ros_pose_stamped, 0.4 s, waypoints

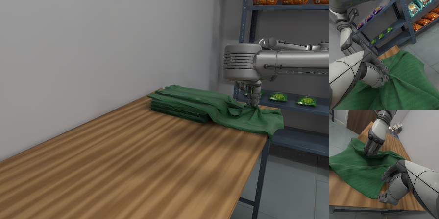R 621 -265 101, 1 4 -100, 27 96 4, 41, tips 14 22 134, 25 79 135, 6 80 135, -11 81 132. L 529 -101 74, 0 -4 -100, -14 99 -4, 0, tips 18 -48 132, 26 -61 135, 6 -61 134, -11 -56 131. Base. Camera 234 1051 475, 53 -76 -36, -82 -57 0
right_pose: {position: {x: 0.6209, y: -0.2651, z: 0.1007}, orientation: {x: 0.134, y: 0.991, z: 0.018, w: 0.001}}
right_gripper: {position: 0.0414}
right_thumb: {thumb_x: 0.0139, thumb_y: 0.0221, thumb_z: 0.1336}
right_index: {index_x: 0.0250, index_y: 0.0793, index_z: 0.1354}
right_middle: {middle_x: 0.0062, middle_y: 0.0803, middle_z: 0.1349}
right_ring: {ring_x: -0.0112, ring_y: 0.0805, ring_z: 0.1316}
left_pose: {position: {x: 0.5289, y: -0.1005, z: 0.0737}, orientation: {x: -0.073, y: 0.997, z: -0.020, w: 0.001}}
left_gripper: {position: 0.0000}
left_thumb: {thumb_x: 0.0183, thumb_y: -0.0479, thumb_z: 0.1320}
left_index: {index_x: 0.0257, index_y: -0.0615, index_z: 0.1353}
left_middle: {middle_x: 0.0064, middle_y: -0.0606, middle_z: 0.1343}
left_ring: {ring_x: -0.0111, ring_y: -0.0563, ring_z: 0.1315}
base: {forward: 0.0000, left: 0.0000, turn_left: 0.000}

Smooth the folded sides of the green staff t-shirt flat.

right_pose: {position: {x: 0.6197, y: -0.2654, z: 0.0937}, orientation: {x: 0.143, y: 0.989, z: 0.021, w: 0.002}}
right_gripper: {position: 0.0418}
right_thumb: {thumb_x: 0.0140, thumb_y: 0.0215, thumb_z: 0.1338}
right_index: {index_x: 0.0249, index_y: 0.0787, index_z: 0.1349}
right_middle: {middle_x: 0.0063, middle_y: 0.0804, middle_z: 0.1349}
right_ring: {ring_x: -0.0113, ring_y: 0.0806, ring_z: 0.1316}
left_pose: {position: {x: 0.5292, y: -0.1052, z: 0.0497}, orientation: {x: -0.073, y: 0.997, z: -0.020, w: 0.002}}
left_thumb: {thumb_x: 0.0193, thumb_y: -0.0591, thumb_z: 0.1272}
left_index: {index_x: 0.0235, index_y: -0.0509, index_z: 0.1313}
left_middle: {middle_x: 0.0063, middle_y: -0.0587, middle_z: 0.1335}
